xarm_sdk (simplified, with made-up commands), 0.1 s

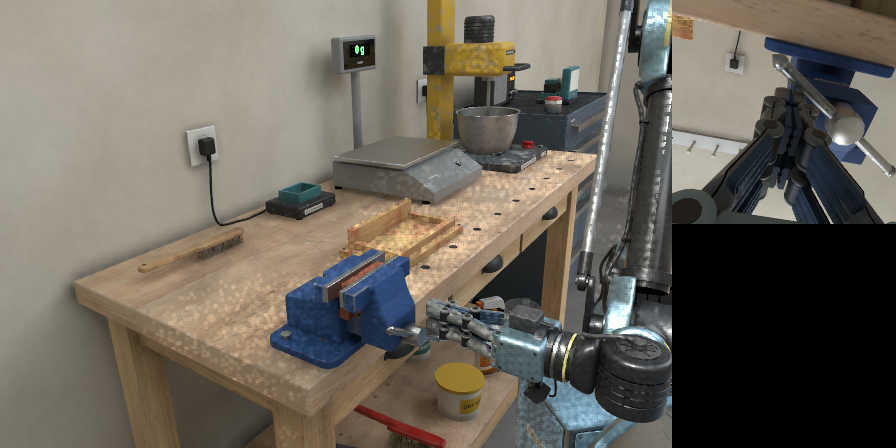R 35 486 51, 70 71 1, -71 70 1, 0. Camera -641 702 459, 93 -10 -34, -13 -99 -5
arm.set_servo_cartesian([35.4, 485.6, 50.8, 50.2, 89.3, 95.8])
arm.set_gripper_position(0)

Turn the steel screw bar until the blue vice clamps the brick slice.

arm.set_servo_cartesian([22.5, 500.6, 6.5, 73.2, 89.7, 118.2])
arm.set_gripper_position(9)
